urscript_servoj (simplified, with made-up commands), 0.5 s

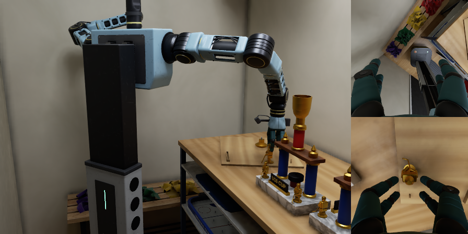R joints 53 94 -91 97 -92 53 158, 322 -522 81, 0 0 -100, 90 44 0, 42, tips 18 -29 131, 19 29 131, -19 29 131, -19 -29 131. L joints 116 66 -90 122 -68 105 -32, 369 240 420, 0 0 -100, 0 -100 0, 112, tips 19 66 131, 19 -66 131, -19 -66 131, -19 66 131. Torso joints 865. Base. Camera -1031 -885 534, 82 52 -23, 54 -84 -1
right: servoj([0.9314, 1.6365, -1.5797, 1.6934, -1.6114, 0.9265, 2.7569])
right: rq_move(159)
right: set_thumb([0.018, -0.029, 0.131])
right: set_index([0.019, 0.029, 0.131])
right: set_middle([-0.019, 0.029, 0.131])
right: set_ring([-0.019, -0.029, 0.131])
left: servoj([2.0275, 1.1595, -1.5670, 2.1276, -1.1833, 1.8264, -0.5509])
left: rq_move(0)
left: set_thumb([0.019, 0.066, 0.131])
left: set_index([0.019, -0.066, 0.131])
left: set_middle([-0.019, -0.066, 0.131])
left: set_ring([-0.019, 0.066, 0.131])
set_torso([0.865])
set_base([0.000, 0.000, 0.0000])

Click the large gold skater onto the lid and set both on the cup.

right: servoj([0.9150, 1.6193, -1.5924, 1.6783, -1.6223, 0.8884, 2.7650])
right: rq_move(179)
right: set_thumb([0.018, -0.024, 0.131])
right: set_index([0.019, 0.024, 0.131])
right: set_middle([-0.019, 0.024, 0.131])
right: set_ring([-0.019, -0.024, 0.131])
set_base([0.000, 0.000, 0.0005])
